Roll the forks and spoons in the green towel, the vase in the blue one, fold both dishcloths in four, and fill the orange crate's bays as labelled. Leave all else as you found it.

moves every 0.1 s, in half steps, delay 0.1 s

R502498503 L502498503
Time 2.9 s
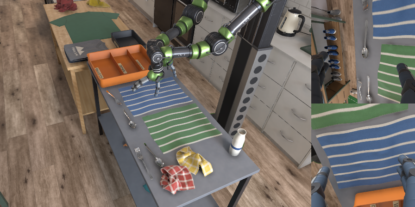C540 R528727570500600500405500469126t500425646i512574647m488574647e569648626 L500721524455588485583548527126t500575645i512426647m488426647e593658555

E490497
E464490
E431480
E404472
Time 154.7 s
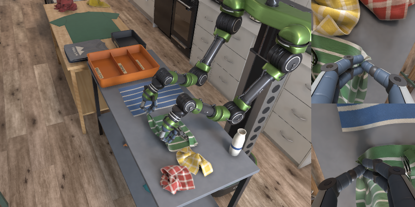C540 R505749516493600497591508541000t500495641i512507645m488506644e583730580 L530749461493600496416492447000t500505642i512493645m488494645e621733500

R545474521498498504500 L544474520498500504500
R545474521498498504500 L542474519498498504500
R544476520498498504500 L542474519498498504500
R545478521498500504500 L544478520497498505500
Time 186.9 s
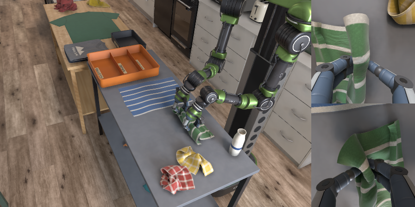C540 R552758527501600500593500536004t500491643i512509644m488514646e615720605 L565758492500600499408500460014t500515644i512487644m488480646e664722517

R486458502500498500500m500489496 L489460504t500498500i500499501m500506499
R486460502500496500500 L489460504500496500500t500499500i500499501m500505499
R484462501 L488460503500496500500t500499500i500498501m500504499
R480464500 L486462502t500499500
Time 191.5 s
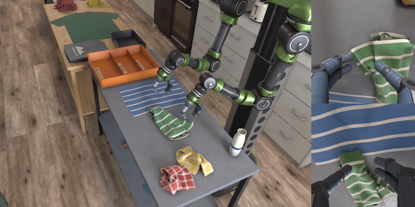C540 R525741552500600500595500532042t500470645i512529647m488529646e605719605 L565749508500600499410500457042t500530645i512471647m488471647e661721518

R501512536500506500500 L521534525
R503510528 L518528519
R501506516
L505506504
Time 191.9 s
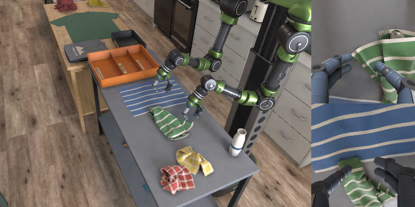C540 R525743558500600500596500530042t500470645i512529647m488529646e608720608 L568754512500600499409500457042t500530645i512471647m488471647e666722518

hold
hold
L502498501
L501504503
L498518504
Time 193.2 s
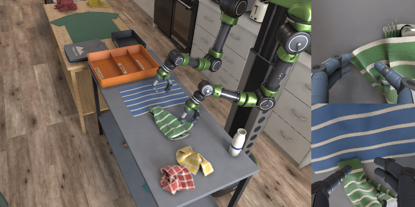C540 R525743558500600500596500530042t500470645i512529647m488529646e608720608 L566765513500600500410500457042t500530645i512471647m488471647e667722518

L502512501
L502512501
L502510501
hold
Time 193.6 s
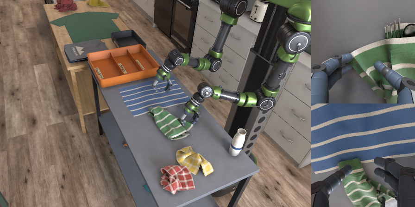C540 R525743558500600500596500529042t500470645i512529647m488529646e608720608 L565768513500600500410500457042t500530645i512471647m488471647e667722518

hold
hold
Lt500490497i500507498m500508498
Lt500480494i500515496m500516496
Lt500474490i500521494m500521494
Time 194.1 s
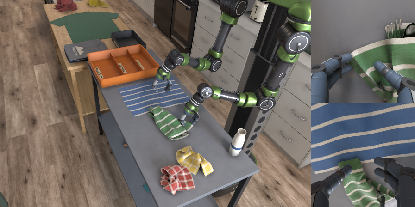C540 R525743558500600500596500530042t500470645i512529647m488529646e608720608 L565768513500600500410500457039t500529645i512472646m488472646e667722518

Lt500506503i500496502m500496502
Lt500513505i500492503m500491503
Lt500515506
Li500495502m500496501
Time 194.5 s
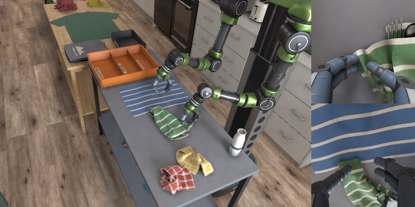C540 R525743558500600500596500529042t500470645i512529647m488529646e608720608 L565769513500600500410500457023t500520644i512480645m488479646e667722518

Lt500503501
Lt500501501
Lt500491498i500506499m500507499
Lt500482493i500513496m500514496
Lt500477490i500518494m500519494
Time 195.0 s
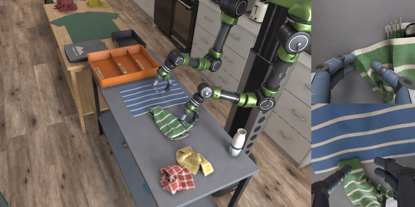C540 R525743558500600500596500529042t500470645i512529647m488529646e608720608 L565768513500600500410500457029t500523645i512477646m488476646e667722518

Lt500506502i500496501m500497501
Lt500512506i500493503m500493503
Li500491504
Lt500500501i500500501m500501501
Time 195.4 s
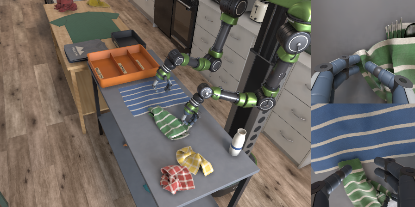C540 R525743558500600500596500530042t500470645i512529647m488529646e608720608 L565769513500600500410500457016t500516643i512484645m488484645e667722518

Lt500489496i500508498m500510497
Lt500480491i500515494m500516494
Lt500482491i500515494m500515494
Lt500485493i500513495m500513495
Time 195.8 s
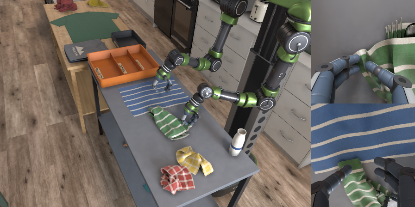C540 R525743558500600500596500530042t500470645i512529647m488529646e608720608 L565769513500600500410500457003t500509641i512489644m488490644e667722518

Lt500492498i500507499m500508498
Lt500486493i500512495m500513494
Lt500485492i500514495m500515494
Lt500483490i500515493m500517492
Lt500483490i500515493
Lt500482490m500517492
hold
Li500515492
Lt500482489i500516492m500518491
hold
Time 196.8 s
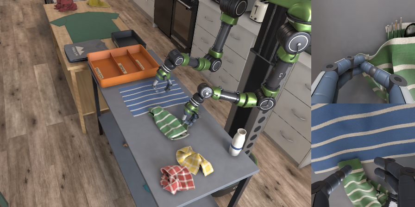C540 R525743558500600500596500530042t500470645i512529647m488529646e608720608 L565769513500600500410500457000t500503640i512495643m488493644e667722518

hold
L503492499
L503482497
L504476495
L504474495
L504474495
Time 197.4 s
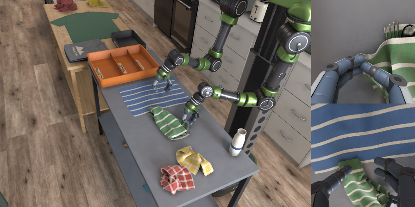C540 R525743558500600500596500529042t500470645i512529647m488529646e608720608 L566766512500600500410500457000t500503640i512495643m488493644e667722518

L503472495
L503472495
L499470493
L497468492
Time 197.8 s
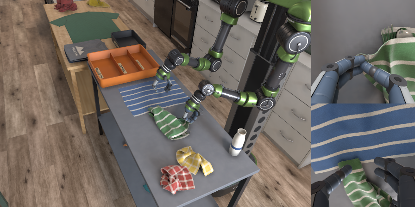C540 R525743558500600500596500530042t500470645i512529647m488529646e608720608 L566762511500600500410500457000t500503640i512495643m488493644e667722518

L494466489
L492464488
L491464487500498500500
L486462487m500518491
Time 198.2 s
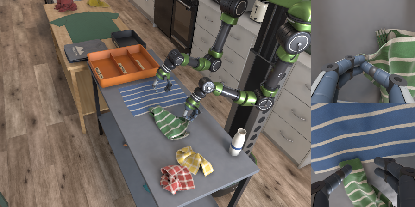C540 R525743558500600500596500530042t500470645i512529647m488529646e608720608 L565756510500600500410500457000t500503640i512495643m488493644e664722518

L486462487500498500500
L489462486t500481489
L489460486500498500500
L489462486
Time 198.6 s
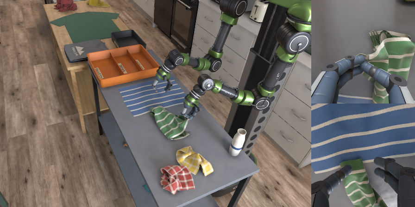C540 R525743558500600500596500529042t500470645i512529647m488529646e608720608 L562749507500600500410500456000t500503640i512495643m488494644e660721518

L486460487500498500500i500516492
L486462487m500519490
L483462485500498500500
L480466486t500481488i500517491
